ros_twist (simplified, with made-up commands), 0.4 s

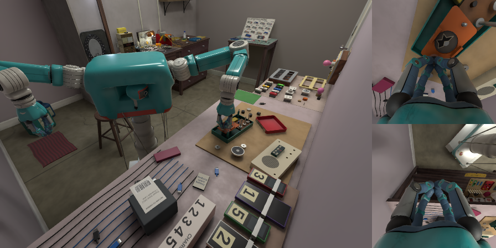R 368 -318 178, 0 1 -100, 3 100 1, 5, tips 0 -9 124, 9 0 124, 0 9 123, -9 0 123. L 356 430 81, 0 0 -100, -36 93 0, 6, tips 0 10 124, 10 0 124, 0 -9 123, -10 0 123. Base. Camera 984 138 598, -79 13 -60, 18 98 -2

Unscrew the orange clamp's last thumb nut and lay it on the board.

right_twist: {linear: {x: 0.000, y: 0.000, z: 0.000}, angular: {x: 0.00, y: 0.00, z: 0.00}}
right_gripper: {position: 0.004}
right_thumb: {thumb_x: 0.000, thumb_y: 0.000, thumb_z: 0.000}
right_index: {index_x: 0.000, index_y: 0.000, index_z: 0.000}
right_middle: {middle_x: 0.000, middle_y: 0.000, middle_z: 0.000}
right_ring: {ring_x: 0.000, ring_y: 0.000, ring_z: 0.000}
left_twist: {linear: {x: 0.000, y: 0.000, z: 0.000}, angular: {x: -0.01, y: -0.01, z: -1.50}}
left_gripper: {position: 0.006}
left_thumb: {thumb_x: 0.000, thumb_y: 0.000, thumb_z: 0.000}
left_index: {index_x: -0.002, index_y: 0.000, index_z: -0.003}
left_middle: {middle_x: 0.000, middle_y: 0.000, middle_z: 0.000}
left_ring: {ring_x: 0.000, ring_y: 0.000, ring_z: 0.000}
cmd_vel: {linear: {x: 0.000, y: 0.000}, angular: {z: 0.000}}
